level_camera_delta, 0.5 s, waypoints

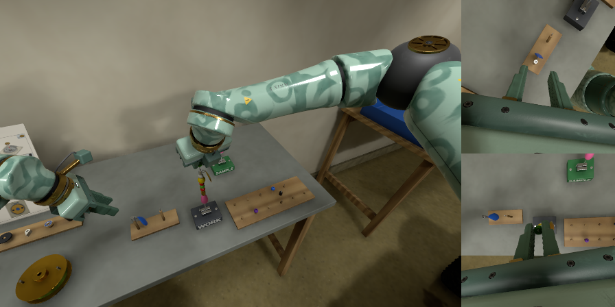R -81 361 377, -25 89 38, 83 0 55, 13. L -316 451 306, 33 89 31, 69 0 -73, 34. Base. Camera 1462, 0 66 75, 100 0 0

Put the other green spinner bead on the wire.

R499514500500500500515 L500500500500502500500 B500500500
